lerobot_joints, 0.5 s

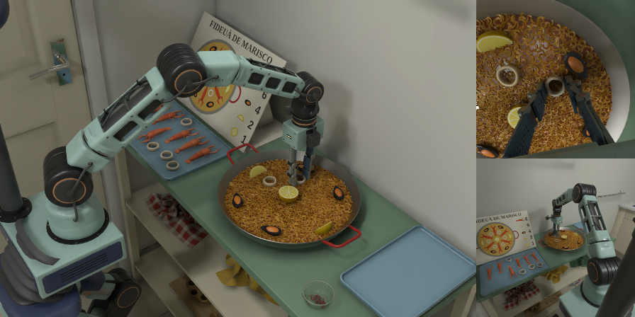R joints 20 45 10 73 -8 62 -99, 616 -149 822, 0 0 -100, 100 -1 0, 36. Torso joints 230. Base. Camera -302 -1101 1898, 47 63 -61, 80 -59 0
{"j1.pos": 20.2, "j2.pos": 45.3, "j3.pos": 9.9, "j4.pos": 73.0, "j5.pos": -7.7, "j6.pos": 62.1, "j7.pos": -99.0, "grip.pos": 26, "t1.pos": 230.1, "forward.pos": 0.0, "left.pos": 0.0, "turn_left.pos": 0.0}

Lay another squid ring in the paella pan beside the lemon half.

{"j1.pos": 20.2, "j2.pos": 45.3, "j3.pos": 9.9, "j4.pos": 73.1, "j5.pos": -7.7, "j6.pos": 62.0, "j7.pos": -99.0, "grip.pos": 37, "t1.pos": 230.0, "forward.pos": 0.0, "left.pos": -0.1, "turn_left.pos": 0.0}
